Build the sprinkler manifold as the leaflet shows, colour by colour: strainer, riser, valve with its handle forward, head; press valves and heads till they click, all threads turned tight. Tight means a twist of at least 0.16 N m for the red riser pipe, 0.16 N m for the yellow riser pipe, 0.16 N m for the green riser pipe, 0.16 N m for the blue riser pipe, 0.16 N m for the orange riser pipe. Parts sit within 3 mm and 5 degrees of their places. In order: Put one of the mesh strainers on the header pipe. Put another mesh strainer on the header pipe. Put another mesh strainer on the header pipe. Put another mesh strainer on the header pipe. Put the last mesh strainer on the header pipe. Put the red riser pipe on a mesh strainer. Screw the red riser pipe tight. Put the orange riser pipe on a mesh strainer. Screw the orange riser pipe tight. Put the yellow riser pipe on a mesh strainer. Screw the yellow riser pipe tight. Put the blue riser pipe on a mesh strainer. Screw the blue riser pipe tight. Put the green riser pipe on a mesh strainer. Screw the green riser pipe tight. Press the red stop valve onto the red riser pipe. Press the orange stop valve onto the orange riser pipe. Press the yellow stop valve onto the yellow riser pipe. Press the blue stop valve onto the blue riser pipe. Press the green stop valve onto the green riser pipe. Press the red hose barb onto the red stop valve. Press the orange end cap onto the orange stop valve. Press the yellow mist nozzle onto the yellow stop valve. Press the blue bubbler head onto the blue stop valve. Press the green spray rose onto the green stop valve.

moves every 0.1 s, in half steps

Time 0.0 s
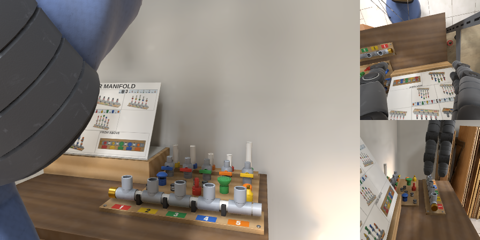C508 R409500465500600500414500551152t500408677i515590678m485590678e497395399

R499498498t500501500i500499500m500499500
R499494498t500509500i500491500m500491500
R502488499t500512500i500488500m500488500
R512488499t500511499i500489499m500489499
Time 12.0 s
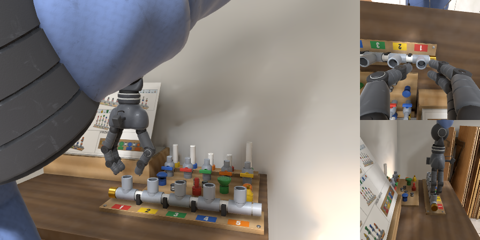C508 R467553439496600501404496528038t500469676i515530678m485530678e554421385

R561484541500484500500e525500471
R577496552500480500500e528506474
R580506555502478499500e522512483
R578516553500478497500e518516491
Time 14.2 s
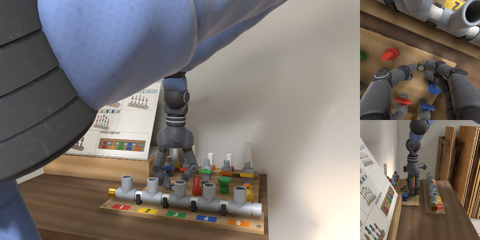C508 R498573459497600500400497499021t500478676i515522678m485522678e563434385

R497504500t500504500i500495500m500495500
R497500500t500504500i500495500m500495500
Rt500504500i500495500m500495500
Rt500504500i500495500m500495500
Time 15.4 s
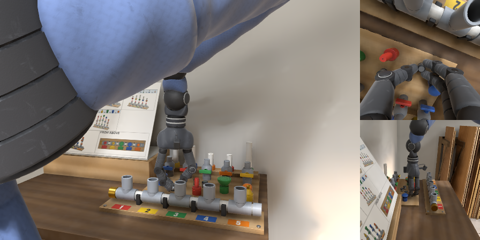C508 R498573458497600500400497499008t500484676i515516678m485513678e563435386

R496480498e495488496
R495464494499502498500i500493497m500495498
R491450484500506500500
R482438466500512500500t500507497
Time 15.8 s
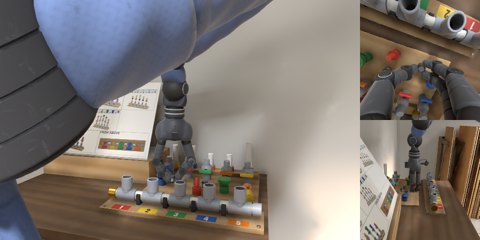C508 R497565456497600501400497503008t500484676i515515678m485513678e563430382

R470430445498516501500t500508497e506462458
R461430429498518501500i500493498m500495498e506460452
R459438420498518501500t500509497i500492498m500494498e509466453
R458452421498516501500e511474462
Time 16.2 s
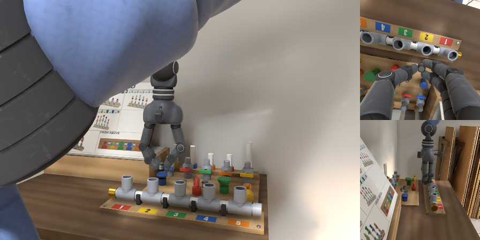C508 R488550440497600501401496516007t500484676i515515678m485513678e564421372

R462468431498514501500i500491497e510484470
R476494458
R489516483
R495520496
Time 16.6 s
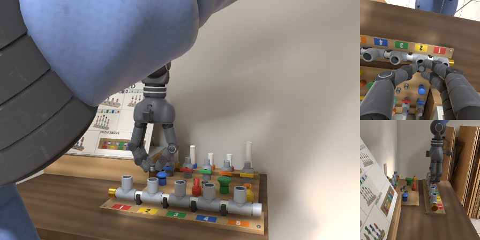C508 R484550433496600501402496521007t500484676i515515678m485513678e565419369

R497512500498502501500
hold
hold
hold
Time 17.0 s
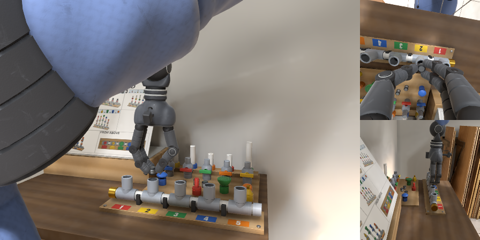C508 R484551433496600501403496522007t500484676i515515678m485513678e566421370

hold
hold
R497508500
R498514501
R498514501
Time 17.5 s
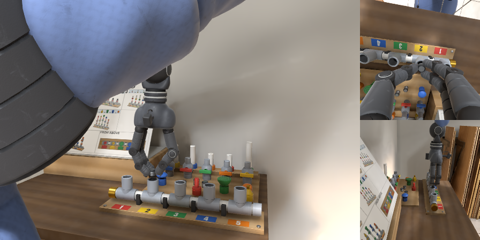C508 R485553433496600500403496522007t500484676i515515678m485513678e566422371

R497510500
R496508498
R497508500
hold
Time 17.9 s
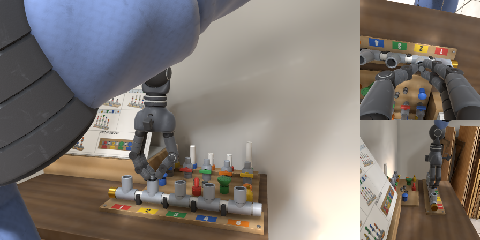C508 R484556433496600501402496522007t500484676i515515678m485513678e566424372

R499500498
hold
hold
Rt500507498i500493498m500496499
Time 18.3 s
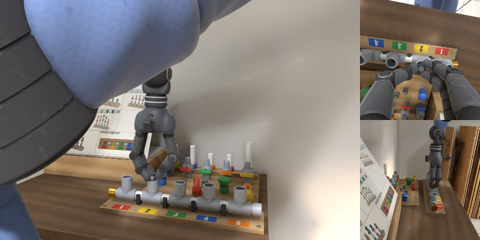C508 R485556433495600501403495522007t500484676i515515678m485513678e566424372

Rt500502499i500498499m500499499
Rt500499500i500501500m500501500
Rt500498500i500502500m500502500
Rt500497499i500504500m500503500
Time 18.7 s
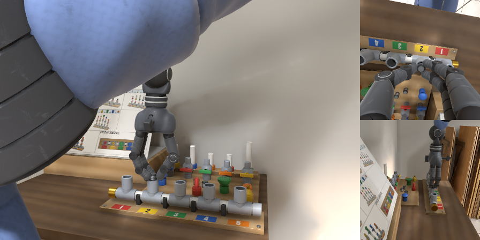C508 R485556433495600501403495522010t500482677i515516678m485514678e566424372

Rt500497499i500505500m500505500
Rt500488500i500514500m500515500
Ri500513500m500518500
Ri500508500m500512500
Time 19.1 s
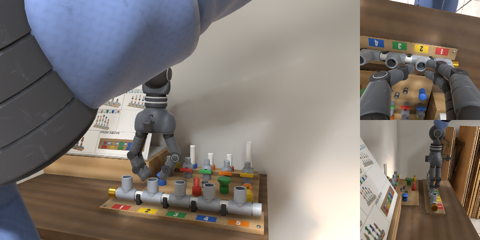C508 R485556433496600500403496522032t500472677i515527678m485526678e566424372

Rm500504500
R497496500m500499500
R500482503
R504470512e498484487
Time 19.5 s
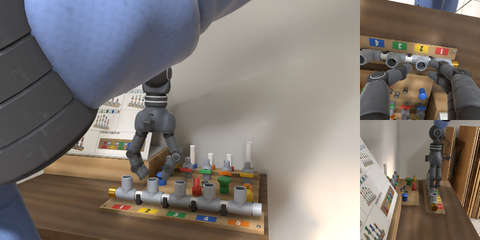C508 R485555433496600500402496522038t500469677i515530678m485530678e566423371

R519476538e496490495
R537488565500502497500e498504507
R548502579500504497500e498514517
R549512584502504499500e498520524
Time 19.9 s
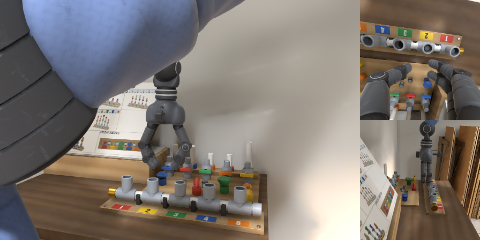C508 R493552446496600500403496523038t500469677i515530678m485530678e565423373

R547518582502504499500e496524528
R547524578502504499500e494526532
R537530562503504498500
R525536546
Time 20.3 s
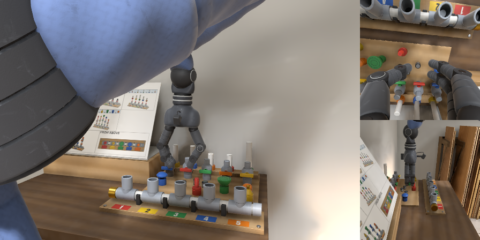C508 R503558462496600500404496526038t500469677i515530678m485530678e564428379

R513532523
R503522508
R497514500
R496508498
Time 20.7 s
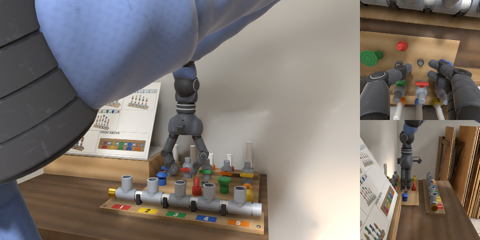C508 R506564466497600501404497526038t500469677i515530678m485530678e564432382

hold
hold
hold
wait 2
R497512500t500505500i500495500m500496500
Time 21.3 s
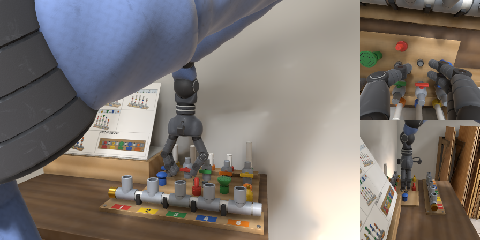C508 R505565466497600502404497526038t500469677i515529678m485530678e564432382

R499526498
R499530498t500505500i500495500m500496500e501520512
R497528500500502500500t500505500i500495500m500496500e498516511
R496520498t500505500i500495500m500496500e500516510
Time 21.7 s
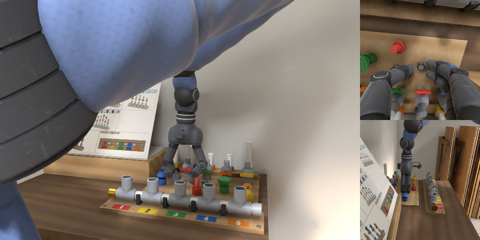C508 R506572465497600501404497527025t500476677i515523678m485525678e564435385

R497512500500500500500t500505500i500495500m500496500
R499504498t500505500i500495500m500496500
Rt500505500i500495500m500496500
R497498500t500505500i500495500m500496500
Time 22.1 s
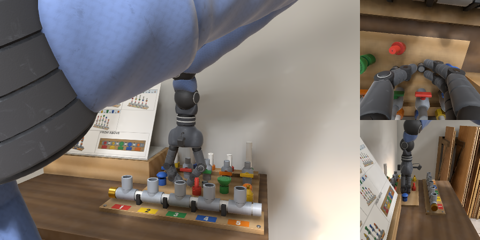C508 R506573465497600501404497527014t500482677i515517678m485520678e565437385

Rt500505500i500495500m500496500
Rt500501500i500499500m500496501
Rm500496501
Rt500504499i500497499m500499500
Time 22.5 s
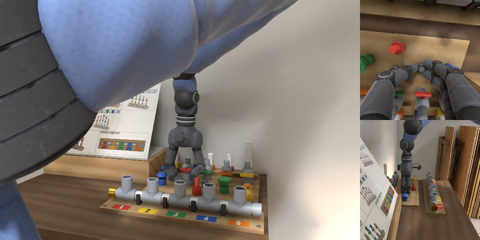C508 R506573465497600501404497527011t500483677i515516678m485517679e565437385

Rt500508497i500494498m500498498
Rt500509497i500493498m500497498
Ri500493498m500495498
hold
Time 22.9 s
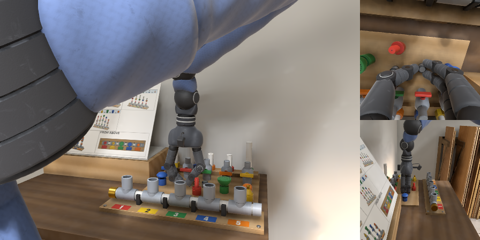C508 R506573465497600501404497527008t500486677i515515678m485517678e565437385

R497490500
R498480497
R498468494
R498454487
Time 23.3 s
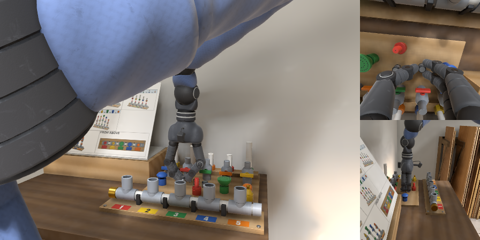C508 R506568465497600501404497527008t500486677i515515678m485517678e565435384

R495440464
R495434441e516460445
R495436424498500501500e522460436
R492444410t500508497i500492497m500494498e527468429
